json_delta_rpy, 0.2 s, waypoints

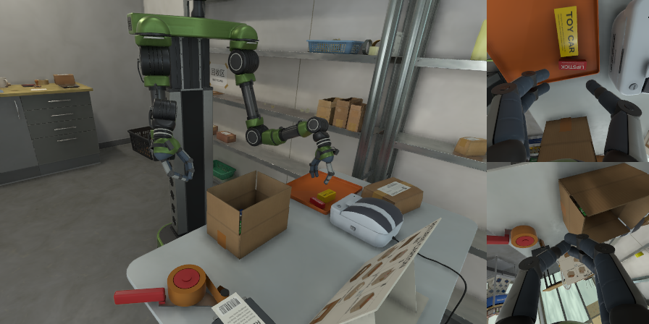R 509 -273 258, 45 38 -81, -20 92 33, 0, tips 0 -4 144, 12 3 146, -12 6 146. L 574 335 139, 0 -1 -100, 99 -12 0, 55, tips 0 37 145, 12 -36 146, -12 -36 146. Base. Camera 1298 -577 666, -76 52 -39, 55 84 4

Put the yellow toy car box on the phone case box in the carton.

{"right": {"position": {"x": 0.1, "y": 0.0, "z": -0.1}, "thumb": {"thumb_x": 0.0, "thumb_y": 1.2, "thumb_z": -0.3}, "index": {"index_x": 0.0, "index_y": -1.3, "index_z": -0.9}, "middle": {"middle_x": 0.0, "middle_y": -0.1, "middle_z": 0.0}}, "left": {"position": {"x": 2.9, "y": 54.2, "z": -35.3}, "rotation": {"roll": 0.6, "pitch": -0.1, "yaw": 8.5}, "thumb": {"thumb_x": 0.0, "thumb_y": 0.3, "thumb_z": 0.0}, "index": {"index_x": 0.0, "index_y": 0.8, "index_z": 0.0}, "middle": {"middle_x": 0.0, "middle_y": 0.8, "middle_z": 0.0}}, "base": {"forward": 0.0, "left": 0.1, "turn_left": 0.0}}
